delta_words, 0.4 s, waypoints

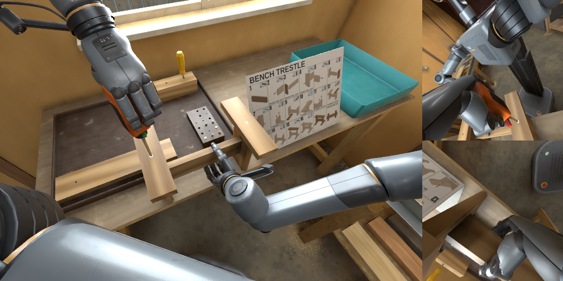R 11 519 330, -42 3 91, 1 100 -2, 63, tips 17 7 124, 27 86 125, 6 87 125, -16 87 121. L -148 263 258, 1 100 1, -67 0 74, 35, tips 19 -21 123, 26 -73 125, 6 -72 124, -14 -67 121. Base. Camera 1465, 0 80 60, 100 0 0

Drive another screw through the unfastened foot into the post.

R down 4 near 1 tipnear 1 close 15t504549487i501474496m497483496r497493500 L left 1 down 12 away 1 cw 1 close 14t503457482i498527492m500516495r500500500 B500500500
